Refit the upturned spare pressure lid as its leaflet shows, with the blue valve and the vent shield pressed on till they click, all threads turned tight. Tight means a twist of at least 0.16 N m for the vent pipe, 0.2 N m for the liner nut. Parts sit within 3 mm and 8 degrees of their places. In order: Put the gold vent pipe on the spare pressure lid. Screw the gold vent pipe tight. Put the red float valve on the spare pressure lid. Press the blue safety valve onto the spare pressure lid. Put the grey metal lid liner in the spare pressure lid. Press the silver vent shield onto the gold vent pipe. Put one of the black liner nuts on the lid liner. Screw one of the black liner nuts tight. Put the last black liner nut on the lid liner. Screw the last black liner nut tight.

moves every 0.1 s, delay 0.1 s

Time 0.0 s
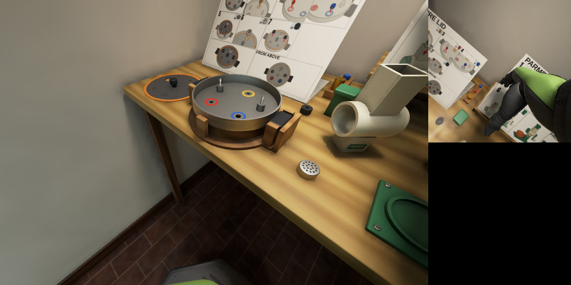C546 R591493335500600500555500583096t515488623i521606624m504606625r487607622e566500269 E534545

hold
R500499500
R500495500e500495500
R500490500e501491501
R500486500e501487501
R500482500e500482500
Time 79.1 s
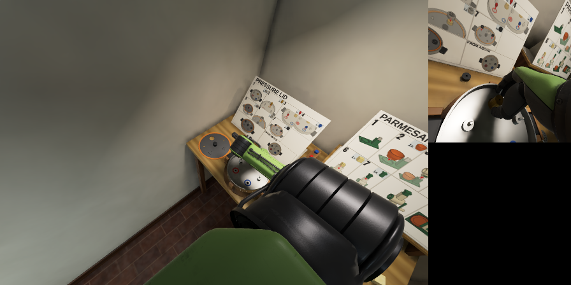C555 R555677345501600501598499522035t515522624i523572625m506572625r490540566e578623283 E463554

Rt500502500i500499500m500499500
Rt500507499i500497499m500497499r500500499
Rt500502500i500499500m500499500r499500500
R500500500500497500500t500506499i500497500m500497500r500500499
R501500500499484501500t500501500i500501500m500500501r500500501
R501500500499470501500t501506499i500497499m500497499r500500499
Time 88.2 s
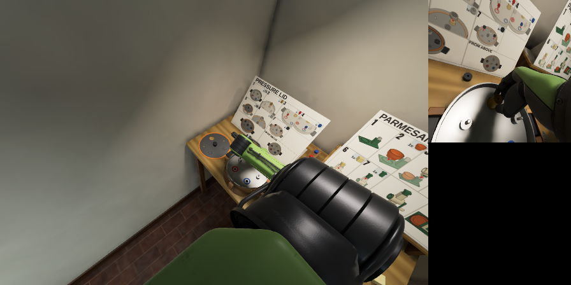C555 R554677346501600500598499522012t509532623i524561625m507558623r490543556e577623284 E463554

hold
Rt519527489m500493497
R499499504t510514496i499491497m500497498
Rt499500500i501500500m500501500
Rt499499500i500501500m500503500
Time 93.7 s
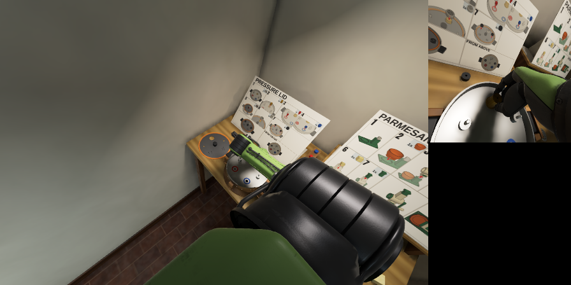C555 R554677346502600500598499520009t510533623i525562626m506552622r490543555e576624285 E463554

Rt501497500i501502500m500503500
Rt502497500i500504499m500504500
Rt503493501i500508500m500511502r500499503
Rt504493501i498506500m501515503r500498506
Rt504496501m501515504r500497507
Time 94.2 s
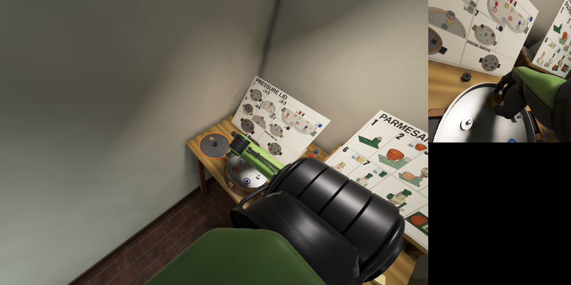C555 R554677346501600500598499520024t511526624i527569626m505561622r490542557e576624284 E463554

Rm501507502r500499506
Rt501501500i499499500m500501501r500500504
Rm500498500r500500503
hold
R501500501500490501500
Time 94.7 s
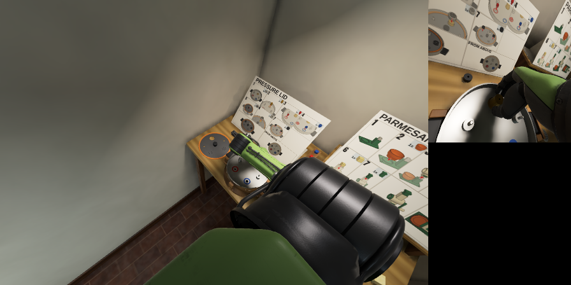C555 R554677346501600500598499520030t514524624i524569626m506570625r490540565e576624285 E463554

R501500501499472501500
R500499500499459501500
R500499499500455500500
R499500499501454500500
R499501500502454499500
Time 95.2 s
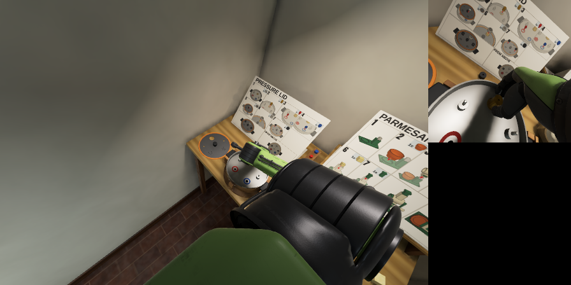C555 R554677347501600500570500572030t514524624i524569626m506569625r490540566e589617280 E463554

R498500499502464500500
R498500499501482500500
hold
hold
hold
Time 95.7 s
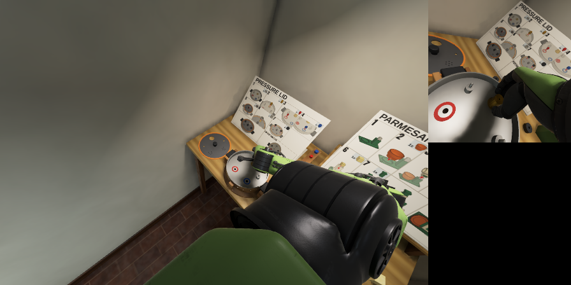C555 R554677346501600502535498594030t514524624i524569626m506569625r490540566e601605279 E463554

hold
Rt501503500i500495500m500496500
Rt501504500i500494500m500495500
Ri500494500m500495500
Rt500503500i500494500m500495500
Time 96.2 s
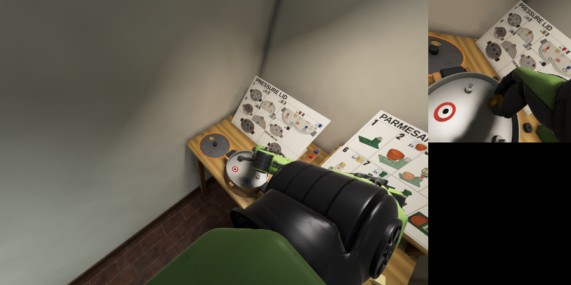C555 R554677346501600502535498594023t515527624i524564626m506565625r490540566e601605279 E463554

Rt500498500i500494500m500495500
Rt500498500i499499499m500495500
Rt500506499i499495498m500498499
R500500499t502518495i498490496m500493496r500500498
Rt503526491i498486495m499489494r500500497
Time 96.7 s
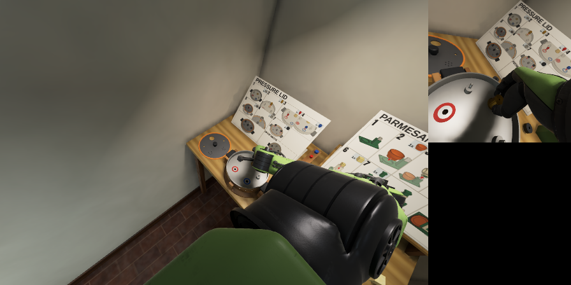C555 R554677346501600502535498594019t515527624i524561625m506561625r490540566e600605279 E463554

Rt502520494i498488496m499491496r500500497
Rr500500497
R500500500500505501500i497488496r500500497
R500500500500511501500t501520494r500500497
R500500500499514500500t502521493i497488496r500501497
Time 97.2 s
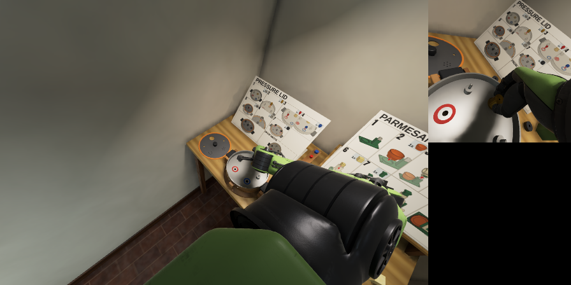C555 R554677346500600502540498592016t515529624i524560625m506560624r490540561e600605279 E463554

R500500499499514500500t503522493r500501497
R500500499499513500500i497488496m500491496
R501500499500514501500t506524491i497487495m500489495r500501498
R501500499500514500500t508527490i497486494m500487494
R501500499499514500500r500501499
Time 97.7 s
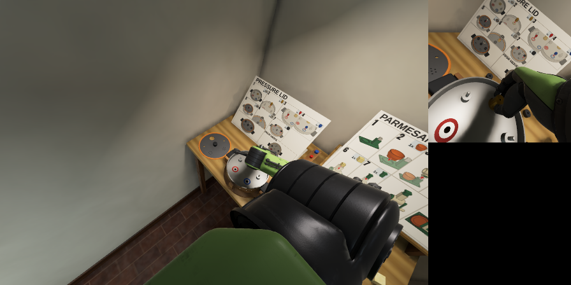C555 R554677346500600501561500579015t510529624i524559625m506561625r490542557e595612278 E463554

R501500499499514500500t511528490r500501499
R500500499500514500500t512528489
R500500500500514500500
R501500500500515500500t515528490
R501499499500515500500t517528489
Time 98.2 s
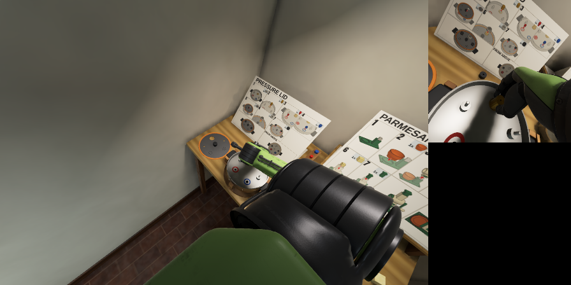C555 R554677346499600500579501562014t506530623i524557624m507562625r490543556e588617279 E463554

R500499499500515500500
R500500500500515500500t520529489i497490496m498485493
R500499500500515500500
R500499500500514499500t524529489i497490496
R498499501500514499500i497486494m500489495
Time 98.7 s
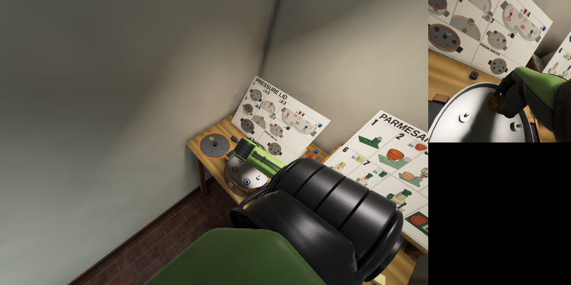C555 R554677346500600500592500540013t506530623i524558625m505559624r490543556e582621282 E463554

R498499502500515499500
R498500502501514499500t521528488i497483493m500494498
R498500504501508500500i497481492m500498499
hold
R498499505i494480491
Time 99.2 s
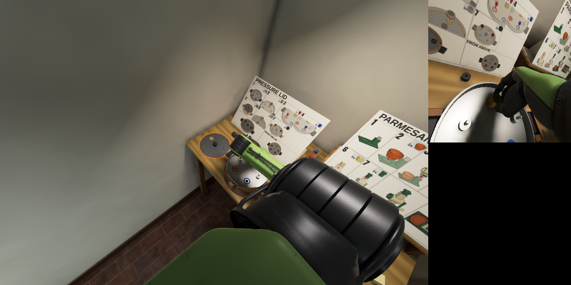C555 R555677346502600500598498521009t510532623i526560625m505553622r490543556e577624284 E463554

hold
Rt514521492i496484494m501500500
Rt505507498i501493498m500500501
Rt499499500i504500500m500501500
Rt499498500i503501500m499502500
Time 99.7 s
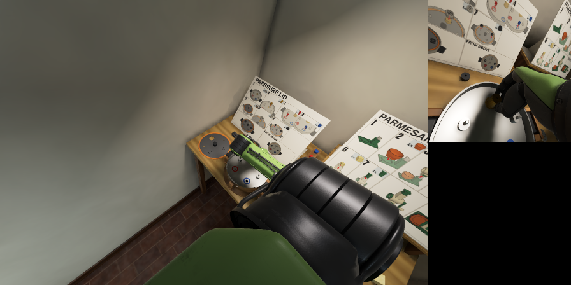C555 R555677345502600500598498520011t510531623i524561626m506553622r490543556e577624284 E463554

Rt501497500i502503500m500504500
Rt502496500i501504500m500505501
Rt505489501i499511500m501518503r500498504
Rt504491501m501520502r500499505
R500500501500500500500t504494501i498507500m501516502r500500506
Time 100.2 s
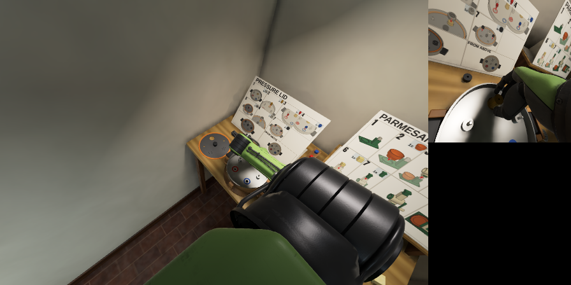C555 R554677346501600500598499520031t512522624i526570626m506567624r490542558e576624284 E463554

R500500500m501504501r500499506
Rt501500500
Rm500497500r500499503
hold
hold
hold
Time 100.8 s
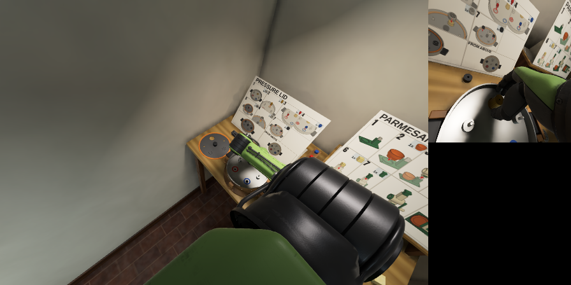C555 R554677346501600500598499520040t515519624i524574626m506574625r490540566e576624284 E463554

R500500500500487501500t500504500i500496500m500497500
R500500501500473502500t501504500m500498500
R500499500500467501500t501513498i499492498m500494498r500500498
R499499500500468500500t500502500i499497500m500498500r500500501
R499500500500480500500t501509498i499494499m500494499r500500499
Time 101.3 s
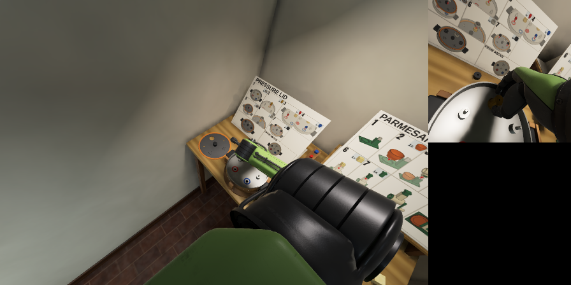C555 R554677347500600500584500554027t516527624i524568625m506569624r490540565e584620281 E463554

Rt499496501i500503501m500502501r500500501
Rt499495501
R499500500500500500500t499494501m500503501
R500500500t500498500
Rt500505500i500495500m500496500
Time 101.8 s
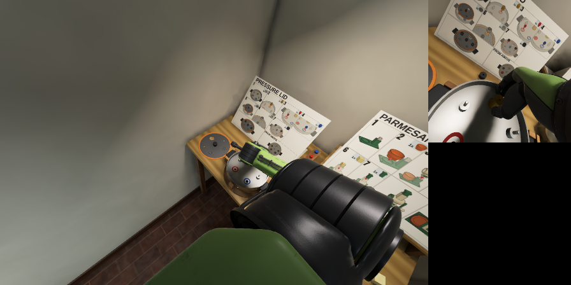C555 R554677347500600500577500564033t515522625i523570626m506570625r490540566e588617279 E463554

Rt500506500i500494500m500495500
Rt500506500i500494500m500495500
Rt500505500i500494500m500495500
Rt500499500i500494500m500495500
Rt500499500i500493500m500495500
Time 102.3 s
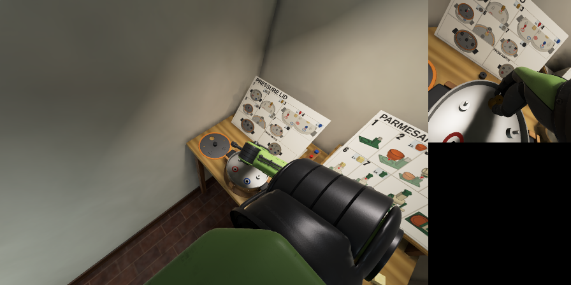C555 R554677347500600500577500564021t515527625i524562626m506563625r490540566e588617280 E463554

Rt500503499i500497499m500499499
Rt501518495i499493497m500494497r500500499
Rt503531489i497487494m499489494r500500497
Rt504538483i497482492m499484492
R500500500500501500500t504536484r500500497
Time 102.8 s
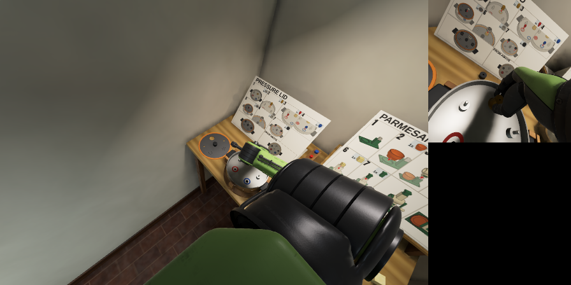C555 R554677347500600500577500564016t515529624i524560626m506561625r490540564e588617280 E463554

R500500500500505500500i496481492r500500497
R500500500500510500500
R500500500500513500500r500500497
R500500499500514500500
R500500499500513500500t508536484r500501497
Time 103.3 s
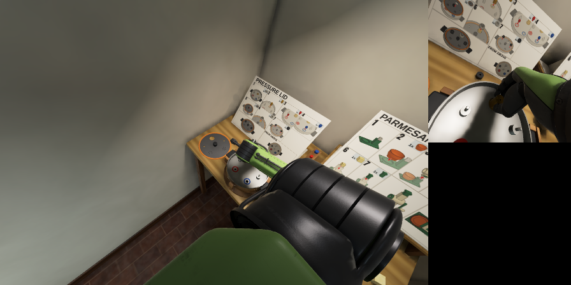C555 R554677347499600500586501552016t512530624i523559625m507562625r490540559e585619280 E463554

R500500499500513499500
R500500499500514499500
R500500499500514499500t512536484i498483493m498483492r500501499
R500500499500513499500
R500499499501512499500
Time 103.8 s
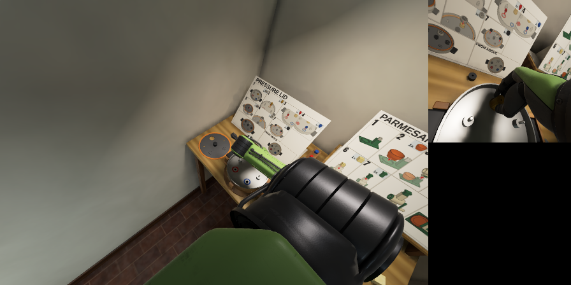C555 R554677346500600500595500530014t508530623i524557625m505562625r490542557e579622283 E463554

R500499500501508499500t516535484m500482491r500501499
R500499500500504500500
hold
Rt517535484i495484493m502484492
R500499501500501500500
R500499501500504500500
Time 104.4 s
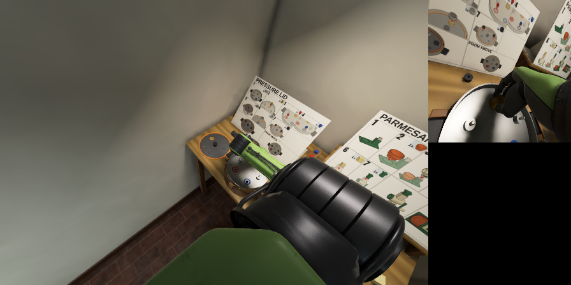C555 R554677346501600501598499521013t508531623i525557625m503561624r490543556e576624284 E463554

R500499500501507500500t518535484i495483492
R500500500504510500500
R500500499507511501500t520535484m501483492
R500499499506508501500
Rt523536483
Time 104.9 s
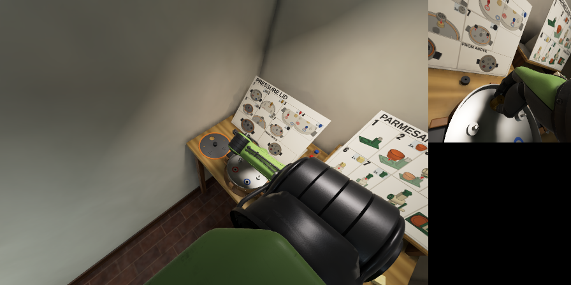C555 R554677346501600506600499509013t506531623i523557625m504562625r490543556e575624284 E463554

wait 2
Rt514519494i499491496m501491496
Rt499500500i500499500m500499500
Rt500499500i500502500m500501500
Rt501498500i499503500m500503500
Rt502497500i499504500m500504500
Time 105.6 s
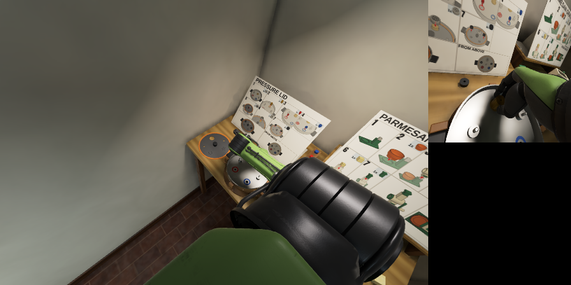C555 R554677346501600508600499506017t504529623i523559625m504563625r490543556e575624284 E463554

Rt504493500i500509500m500508500r500499502
Rt508489501i500514500m501510500r500498506
Rt507493501i501510500m502506500r500497507
Rt505497501m502503500r500498506
Rt503500500r500500504
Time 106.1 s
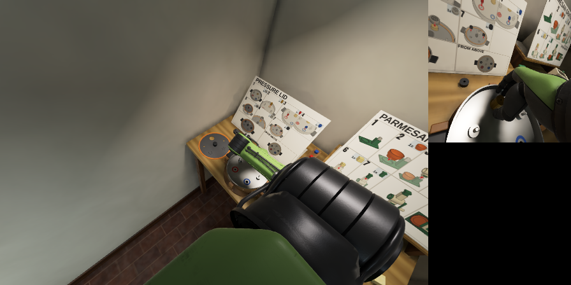C555 R554677346500600508600499505039t512519624i523573625m505573625r490541561e575624284 E463554

Rt502501500r500500503
hold
Rr500500501
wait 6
R500495500500496500500t501504500i500495500m500496500
R500488500501492500500
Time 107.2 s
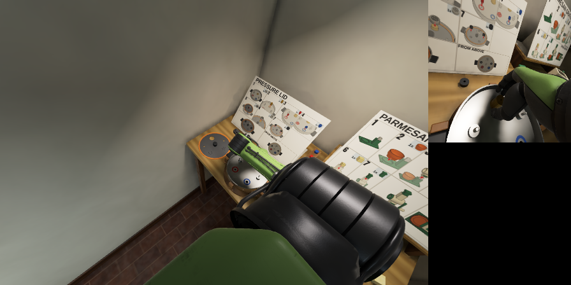C555 R554677346500600508600499505039t514519624i524574625m506574625r490540566e575624284 E463554

R500481499502489499500t500504500i500495500m500496500
R499476500502487499500t500503500m500497500
R495470505505485499500t500507499i500496499m500497499r500500499
R491466512507485500500t500501500i500499500m500499500r500500501
R488467516507485500500t501508498i499496499m500496499r500500499
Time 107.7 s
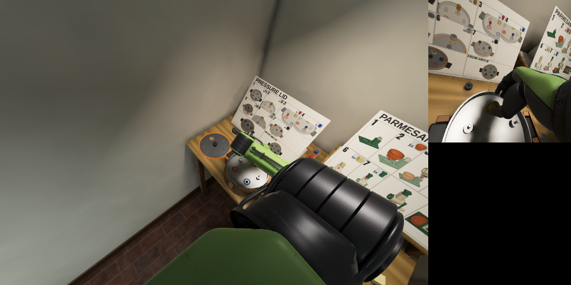C555 R553666348500599513597497526027t515526624i524567625m506568625r490540566e583620284 E463554

R487470517506485500500t502518495i499491498m500491497r500500497
R488475514505484499500t500498501i500502501m500501501r500500501
R489481511504483499500r500500502
R491486510504483498500r500500502
R491488510503483498500
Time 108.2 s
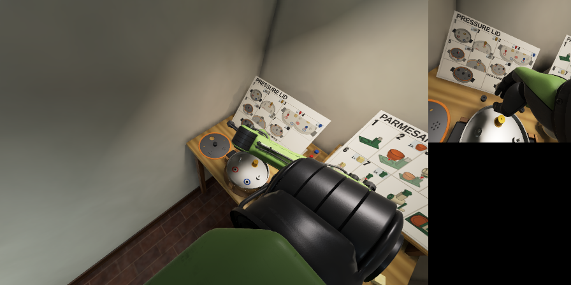C555 R547652355495597522585493552021t516530624i523566625m506566625r490540566e588613289 E463554

R491489509503483497500
R490490509503483497500t500499500
R490490508502483496500
R489491508502484496500
R489492508502484496500
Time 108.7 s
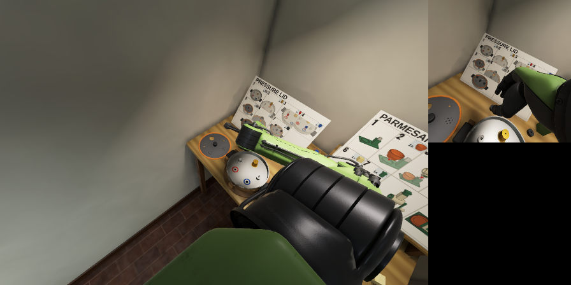C555 R542646360493597525564485575027t515526624i523567626m506568625r490540566e593606292 E463554

R490493508502485496500
R494495505502490497500
hold
hold
hold
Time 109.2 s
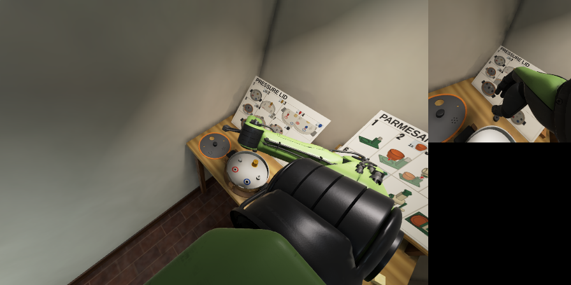C555 R538643363494596526547480586027t515526624i523567626m506568625r490540566e596603294 E463554

B500500497
B499500488
B497500474
R501500499 B495500459
B494500447
